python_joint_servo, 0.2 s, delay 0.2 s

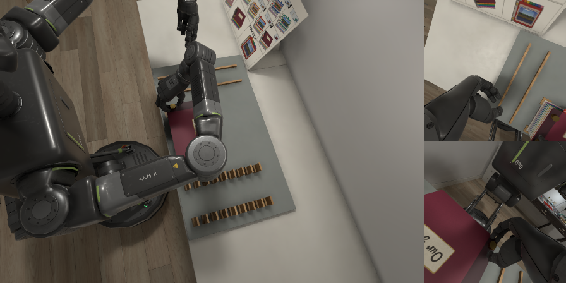R joints 97 8 -92 80 126 -98 -105, 381 23 882, 0 0 -100, -100 2 0, 28, tips 14 25 125, 24 68 125, 7 68 126, -10 40 66, -21 39 60. L joints 95 42 -74 80 96 -103 92, 519 201 947, -44 -59 -67, -42 -53 74, 15, tips 15 -32 125, 24 -62 126, 6 -62 126, -10 -41 66, -21 -40 59. Torso joints 215. Base. Camera 292 -346 1592, 22 25 -94, 90 -42 9
right.servo_j([1.692, 0.136, -1.607, 1.394, 2.199, -1.716, -1.834])
right.gripper.move(0.028)
right.move_thumb(0.014, 0.025, 0.125)
right.move_index(0.024, 0.068, 0.125)
right.move_middle(0.007, 0.068, 0.126)
right.move_ring(-0.010, 0.040, 0.066)
right.move_little(-0.021, 0.039, 0.060)
left.servo_j([1.651, 0.734, -1.287, 1.390, 1.683, -1.803, 1.599])
left.gripper.move(0.015)
left.move_thumb(0.015, -0.032, 0.125)
left.move_index(0.024, -0.062, 0.126)
left.move_middle(0.006, -0.062, 0.126)
left.move_ring(-0.010, -0.041, 0.066)
left.move_little(-0.021, -0.040, 0.059)
torso.move(0.215)
base.move(0.000, 0.000, 0.000)

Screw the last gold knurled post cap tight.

right.servo_j([1.694, 0.132, -1.609, 1.387, 2.198, -1.715, -1.829])
right.gripper.move(0.020)
right.move_thumb(0.015, 0.031, 0.125)
right.move_index(0.024, 0.064, 0.125)
right.move_middle(0.007, 0.063, 0.126)
right.move_little(-0.021, 0.039, 0.059)
left.servo_j([1.651, 0.734, -1.287, 1.390, 1.683, -1.802, 1.598])
left.gripper.move(0.014)
left.move_index(0.024, -0.061, 0.126)
left.move_middle(0.006, -0.061, 0.126)
left.move_ring(-0.010, -0.041, 0.065)
left.move_little(-0.022, -0.040, 0.058)
